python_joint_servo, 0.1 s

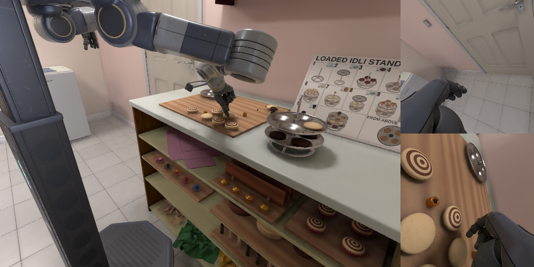R joints 65 75 -110 110 27 -53 31, 499 -251 924, 21 -36 -91, 87 50 0, 37, tips 15 11 124, 15 82 125, 7 44 74, -10 40 66, -21 39 60. L joints -1 103 71 111 -73 -92 -72, 335 504 1166, 0 0 -100, -79 -61 0, 96, tips 15 12 123, 21 -106 124, 4 -106 125, -13 -107 122, -28 -104 102. Torso joints 633. Base. Camera -237 -687 1230, 70 56 -44, 62 -78 -1
right.servo_j([1.128, 1.308, -1.928, 1.912, 0.476, -0.921, 0.533])
right.gripper.move(0.037)
right.move_thumb(0.015, 0.011, 0.124)
right.move_index(0.015, 0.082, 0.125)
right.move_middle(0.007, 0.044, 0.074)
right.move_ring(-0.010, 0.040, 0.066)
right.move_little(-0.021, 0.039, 0.060)
left.servo_j([-0.012, 1.798, 1.234, 1.939, -1.281, -1.614, -1.256])
left.gripper.move(0.096)
left.move_thumb(0.015, 0.012, 0.123)
left.move_index(0.021, -0.106, 0.124)
left.move_middle(0.004, -0.106, 0.125)
left.move_ring(-0.013, -0.107, 0.122)
left.move_little(-0.028, -0.104, 0.102)
torso.move(0.633)
base.move(0.000, 0.000, 0.000)

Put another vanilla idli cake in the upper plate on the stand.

right.servo_j([1.137, 1.288, -1.946, 1.890, 0.454, -0.897, 0.528])
right.gripper.move(0.031)
right.move_thumb(0.015, 0.015, 0.124)
right.move_index(0.015, 0.077, 0.125)
